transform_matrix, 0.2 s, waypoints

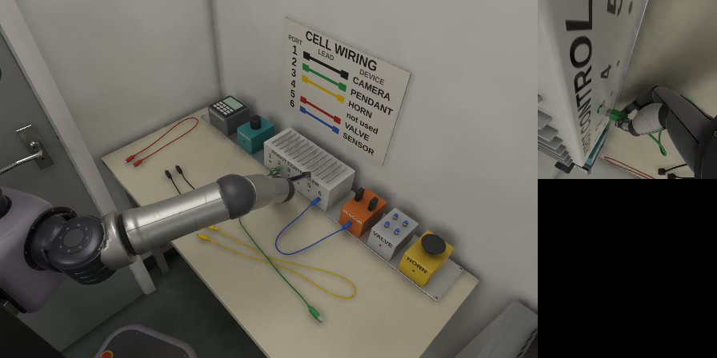R 640 -315 45, 86 50 -5, -6 1 -100, 0, tips 11 31 105, 13 49 106, 5 38 53, -8 36 47. Base. Camera -157 -594 905, 65 24 -72, 34 -94 -1
matrix: 0.498 -0.065 0.865 0.640 -0.866 0.013 0.500 -0.315 -0.043 -0.998 -0.050 0.045; gripper: 0.000; thumb: 0.011 0.031 0.105; index: 0.013 0.049 0.106; middle: 0.005 0.038 0.053; ring: -0.008 0.036 0.047
base: 0.000 0.000 0.000

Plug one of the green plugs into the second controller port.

matrix: 0.497 -0.063 0.866 0.648 -0.867 0.013 0.498 -0.319 -0.043 -0.998 -0.048 0.048; thumb: 0.016 0.061 0.089; index: 0.020 0.017 0.089
